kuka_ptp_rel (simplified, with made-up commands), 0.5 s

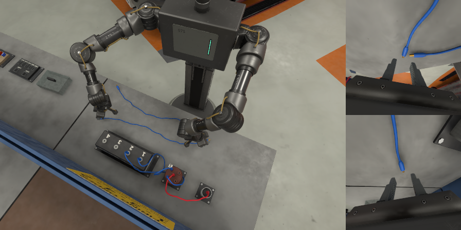R joints 79 46 -123 86 -59 -33 21, 511 -514 60, 19 -46 -87, 92 39 0, 40. L joints 82 2 -133 82 -73 12 117, 419 205 59, -30 40 -87, -80 -60 0, 37. Torso joints 857. Base. Camera 799 178 1191, -37 -18 -91, -36 93 -4

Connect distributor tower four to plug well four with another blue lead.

R: PTP_REL {A1 -5.34, A2 -2.78, A3 -0.15, A4 -6.45, A5 5.28, A6 -0.22, A7 -2.10}
R: GRIP(25.0)
L: PTP_REL {A1 -3.76, A2 -1.50, A3 -1.66, A4 -5.59, A5 1.39, A6 -0.81, A7 -2.70}
L: GRIP(19.7)
